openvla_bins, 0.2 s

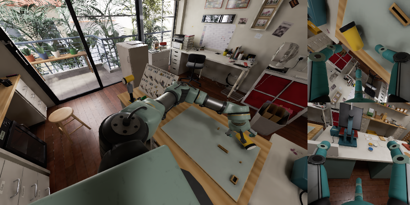R 445 613 -104, 83 -9 54, 41 77 -49, 142, tips 0 -82 147, 71 41 147, -71 41 147. L 511 169 615, 56 52 64, -79 58 22, 90, tips 0 53 147, 46 -27 146, -45 -27 147. Base. Head 66 41. Camera 672, 0 -75 -66

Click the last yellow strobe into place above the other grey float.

128 128 128 128 128 128 255 128 128 128 128 128 128 128 128 128 141 137 123 130 137 133 162 128 128 128 128 128 128 128 128 128 128 128 128 128 128
